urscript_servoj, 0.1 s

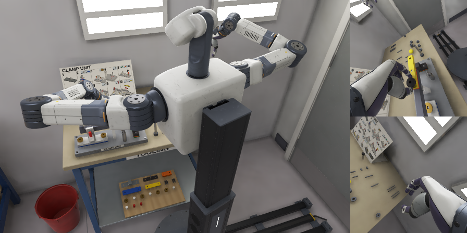R joints 74 93 -56 121 88 -70 20, 449 -401 386, 0 -1 -100, 99 17 0, 36, tips 15 21 124, 24 72 125, 6 72 125, -10 40 66, -22 39 59. L joints 87 57 -107 102 119 -48 -63, 477 188 167, -1 -1 -100, 1 100 -1, 10, tips 8 -29 124, 21 -65 126, 7 -44 72, -10 -41 65, -21 -40 59. Torso joints 832. Base. Camera -554 495 1015, 64 -43 -63, -55 -84 2
servoj([1.2967, 1.6288, -0.9812, 2.1104, 1.5304, -1.2221, 0.3455]) # right
rq_move(160) # right
set_thumb([0.015, 0.021, 0.124]) # right
set_index([0.024, 0.072, 0.125]) # right
set_middle([0.006, 0.072, 0.125]) # right
set_ring([-0.010, 0.040, 0.066]) # right
set_little([-0.022, 0.039, 0.059]) # right
servoj([1.5099, 0.9936, -1.8610, 1.7775, 2.0788, -0.8449, -1.0950]) # left
rq_move(228) # left
set_thumb([0.008, -0.029, 0.124]) # left
set_index([0.021, -0.065, 0.126]) # left
set_middle([0.007, -0.044, 0.072]) # left
set_ring([-0.010, -0.041, 0.065]) # left
set_little([-0.021, -0.040, 0.059]) # left
set_torso([0.832])
set_base([0.000, 0.000, 0.0000])

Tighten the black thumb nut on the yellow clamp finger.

servoj([1.2963, 1.6270, -0.9813, 2.1089, 1.5296, -1.2226, 0.3455]) # right
set_middle([0.007, 0.072, 0.125]) # right
set_little([-0.021, 0.039, 0.059]) # right
servoj([1.5095, 0.9920, -1.8602, 1.7739, 2.0801, -0.8460, -1.0977]) # left
rq_move(255) # left
set_thumb([0.007, -0.046, 0.122]) # left
set_index([0.024, -0.049, 0.122]) # left
set_base([0.000, 0.000, 0.0002])
